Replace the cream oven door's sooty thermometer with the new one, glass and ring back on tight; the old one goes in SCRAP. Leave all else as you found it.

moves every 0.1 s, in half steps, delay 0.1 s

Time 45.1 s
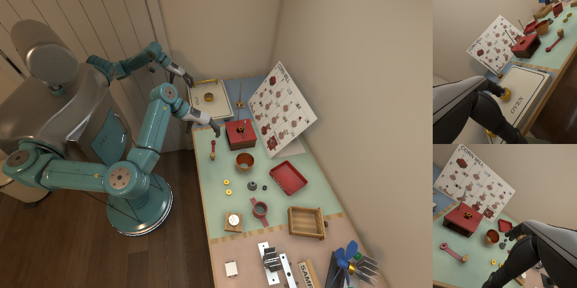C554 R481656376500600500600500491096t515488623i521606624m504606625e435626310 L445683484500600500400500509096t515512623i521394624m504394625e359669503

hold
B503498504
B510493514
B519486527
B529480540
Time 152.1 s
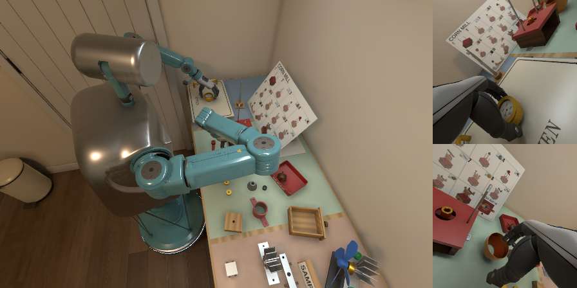C554 R512689377500600500598500478072t515503624i521590625m504590626e529624327 L482709488500600500400500505065t516494625i521413626m504414626e394629494

L502500499500442500500
L503500501500440500500
L501500504500424500500
L503500503502408499500
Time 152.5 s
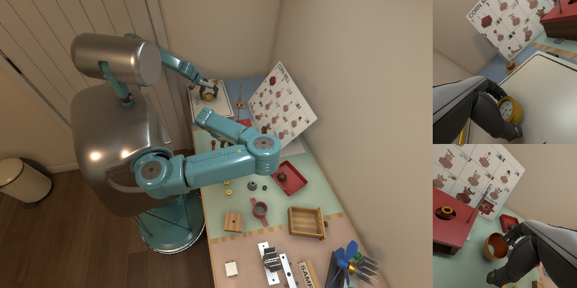C554 R512690377500600500598500478072t515503624i521590625m504590626e529624327 L482709488499600500408499460065t516494625i521413626m504414626e395631494

L505498503501396497500e563512499
L503498501501392497500
L501500502500390500500
L501502502501388502500e598518484
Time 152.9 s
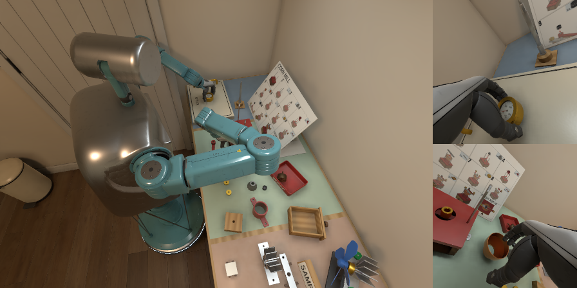C554 R512690377500600500598500478072t515503624i521590625m504590626e529624327 L482709489501600500461500408065t516494625i521413626m504414626e409635493

L501502502501388502500
L500500500501392502500
L497500499501424502500
L499500498500466500500
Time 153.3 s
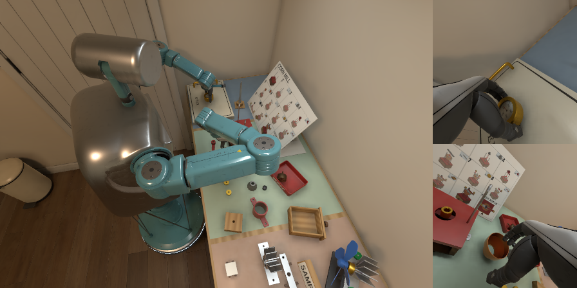C554 R512690377500600500598500478072t515503624i521590625m504590626e529624327 L482709489500600500530500405065t516494625i521413626m504414626e425639489

hold
L500500500
hold
Lt499495500i500503500m500505500
L500500500500502500500
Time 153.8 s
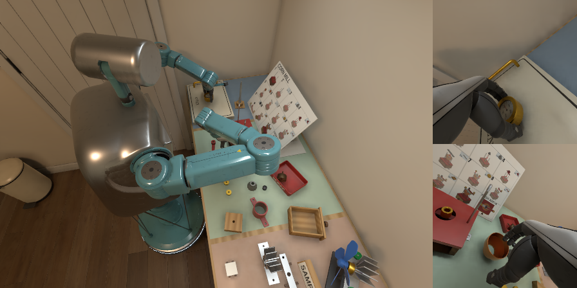C554 R512690377500600500598500478072t515503624i521590625m504590626e529624327 L482709489500600500533500406064t515493625i521414626m504414626e426639489

Lt500495500i500503500m500505500
L500500500500502500500t500496500i500504500m500505500e502494499
L500500500500504500500t500496500m500505500e502494499
Lt500501500i500504500m500501500e500496500
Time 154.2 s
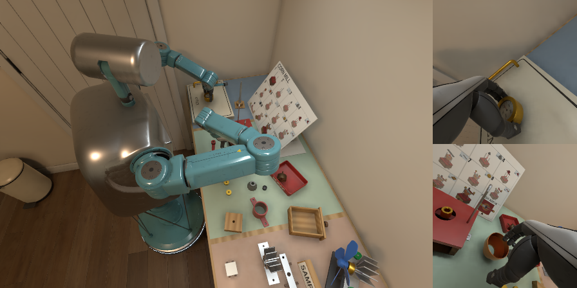C554 R512689377500600500598500478072t515503624i521590625m504590626e529624327 L482709489500600500532500405055t515488625i521418626m504420626e426638489

L500500500500504500500i500505500
L500500500500506500500
L500500500500524500500t500496499i500502499m500503499
L502500499500562500500t500489499i500505499m500505499
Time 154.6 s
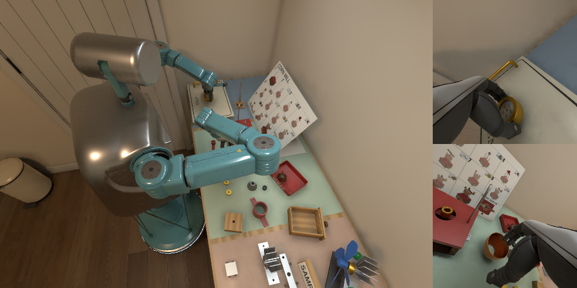C554 R512690377500600500598500478072t515503624i521590625m504590626e529624327 L482709489500600500524500403054t515489624i521421626m504420626e424638490

L501500497500594500500t501483498i500509498m500506498
L499500498500610500500i500510499m500506499e413476523
L499500498500612500500t500483498i500511499m500507499
L499500498500612500500m500507499
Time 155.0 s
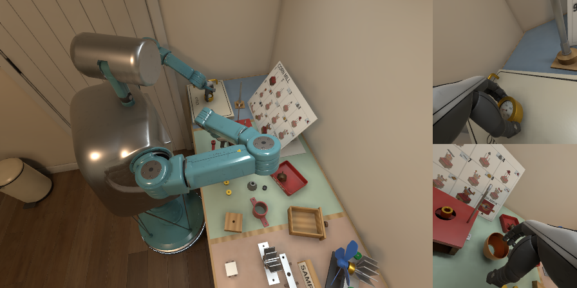C554 R512690377500600500598500478072t515503624i521590625m504590626e529624327 L483709489500600500453500412051t516487624i521422625m504421625e408634494

L497500499500608500500
L497500499498600501500
L497500499498592501500e465474501
L497500499498578501500
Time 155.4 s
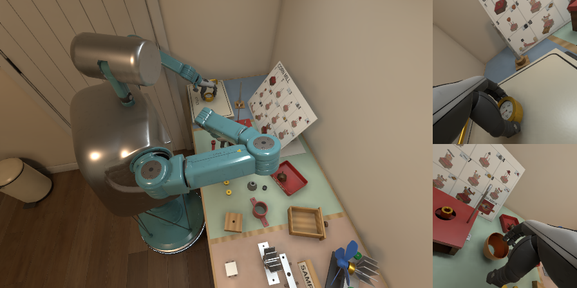C554 R512690377500600500598500478072t515503624i521590625m504590626e529624327 L482709488499600500406499466051t515487624i521421625m504421625e395630494

L498500501497562499500
L498500501500554500500
L498500501500552500500
L499500503501554502500
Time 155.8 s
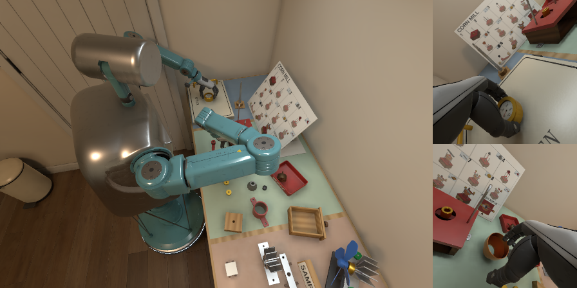C554 R512690377500600500598500478072t515503624i521590625m504590626e529624327 L482709488500600500400500508051t515487624i521421625m504421625e395628494

L499500503500556500500e508522500
L498500501500560500500
L498500501500562500500e518536498
L499500503501578502500
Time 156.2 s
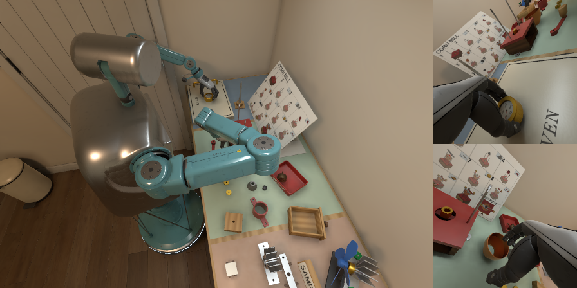C554 R512690377500600500598500478072t515503624i521590625m504590626e529624327 L482709488500600500412500547051t516487624i521421625m504421625e397632494

L499500503500596500500
L499500503500610500500
L499500503500612500500
L499500503501612502500e611512473
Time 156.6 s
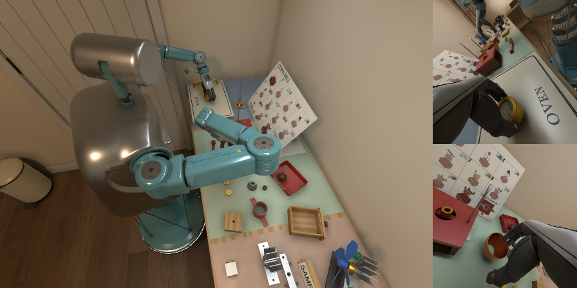C554 R512690377500600500598500478072t515503624i521590625m504590626e529624327 L482709488501600500466501594051t516487624i522421625m504421625e414638492

L499500503503614501500
L501500502503614501500t498484498e606500458
L501500502503614501500
L501500502503614501500e579494458
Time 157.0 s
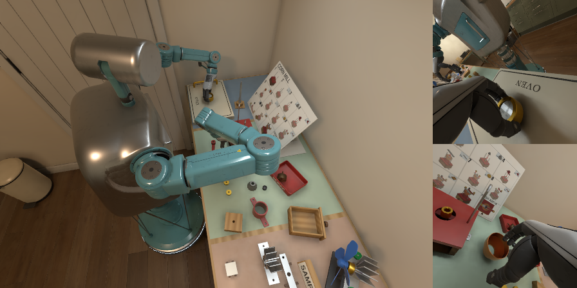C554 R512689377500600500598500478072t515503624i521590625m504590626e529624327 L482709489501600500544500590051t516487624i521421625m504421625e434639485

L501500502503610501500
L503500501503576501500
L502500499501534502500
hold
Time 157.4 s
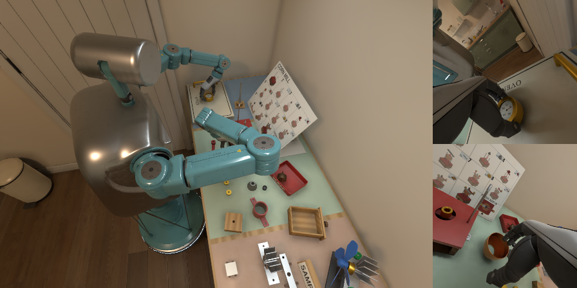C554 R512690377500600500598500478072t515503624i521590625m504590626e529624327 L482709489501600499584500554051t516487624i522422625m504421625e442638481

L500500500503502501500
hold
hold
L500500500503498501500t499490499i499506499m501504499
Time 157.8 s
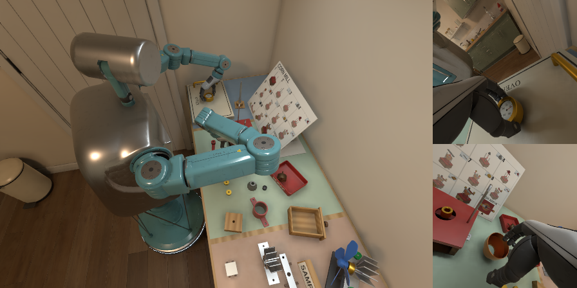C554 R512690377500600500598500478072t515503624i521590625m504590626e529624327 L482709489500600499584500554051t516487624i522422625m504421625e442638481

L500500500503496501500t500498500i500501500m500501500
L500500500500490500500t500501500i500499500m500499500
L500500500500478500500t500501500i500498500m500498500
L500500500500444500500t500502500i500498500m500498500
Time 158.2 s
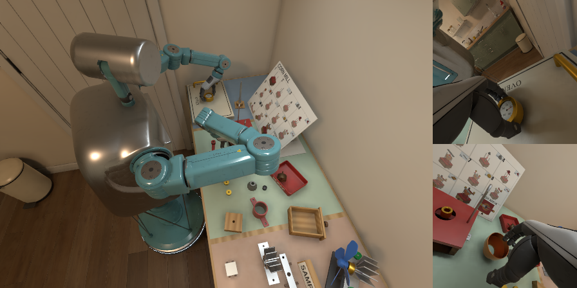C554 R512690377500600500598500478072t515503624i521590625m504590626e529624327 L482709489500600500580500560055t515489624i522420625m504420626e442639481

L499500498500410500500t500502500i500497500m500498500e460500525
L497500499500392500500t500506500i500493500m500494500
L500498500500390500500t500504500i500494500
L500500500500390500500t500502500e404494543
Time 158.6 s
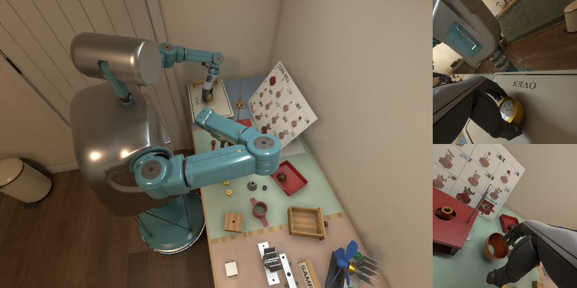C554 R512690377500600500598500478072t515503624i521590625m504590626e529624327 L482709489500600500522500598065t515494624i522414626m504414626e430639487

L499500498500388500500
L499500498500388500500i499500500
L499498498499390498500e393480521
L499500498499392498500
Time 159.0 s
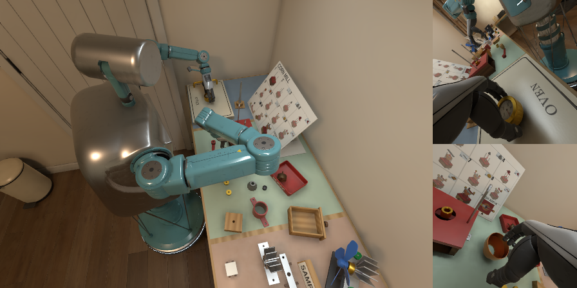C554 R512689377500600500598500478072t515503624i521590625m504590626e529624327 L482709489499600501445499584066t515494624i521413625m504413626e408636494

L500500500499394498500
L502500499499412498500e444474503
L501498497499432498500
L501498497499442498500
